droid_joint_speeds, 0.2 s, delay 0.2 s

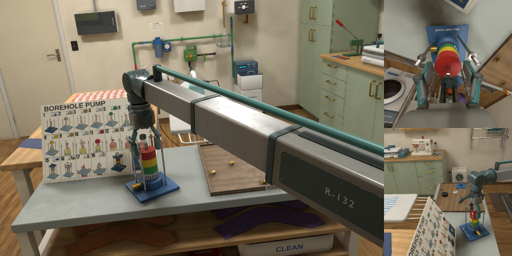R joints -31 95 214 214 0 -96 4, 809 454 149, 0 0 -100, 45 -89 0, 67. Torso joints 663. Camera -205 356 581, 94 -5 -35, -9 -99 -8

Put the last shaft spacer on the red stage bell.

[0.00, 0.08, 0.003, 0.003, 0.00, -0.08, 0.00, 0.31, 0.000]
